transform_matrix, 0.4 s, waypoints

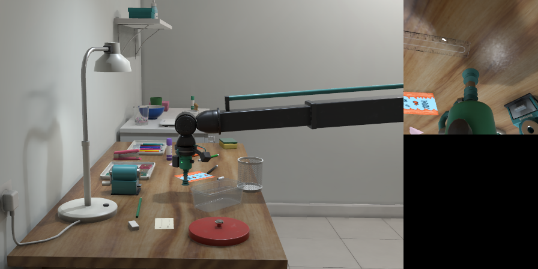R 748 760 26, 0 0 -100, -20 98 0, 40. Camera -283 1708 451, 70 -69 -19, -70 -71 1
matrix: -0.979 -0.204 0.000 0.748 -0.204 0.979 -0.001 0.760 0.000 -0.001 -1.000 0.026; gripper: 0.040

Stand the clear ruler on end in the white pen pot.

matrix: -0.988 -0.156 0.000 0.717 -0.156 0.988 -0.001 0.732 0.000 -0.001 -1.000 0.021
